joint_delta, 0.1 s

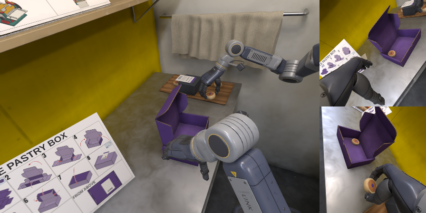R joints 64 50 -68 100 63 -80 -24, 485 -238 125, 0 -5 -100, 72 69 -3, 44, tips 15 14 125, 23 73 126, 7 73 125, -10 42 59, -22 41 53. L joints 61 40 -55 126 45 -102 8, 416 217 194, 0 0 -100, -95 32 0, 96, tips 15 12 123, 21 -106 124, 4 -106 125, -13 -107 122, -28 -104 102. Torso joints 637. Base. Camera 295 493 640, 45 -65 -61, -87 -49 -12

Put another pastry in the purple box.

R454487475545457492602485t501504499i500497500m500498499r500500500l500500500 L499501501500501499501500i500501500m500501500r500500499l499500500 B500500500
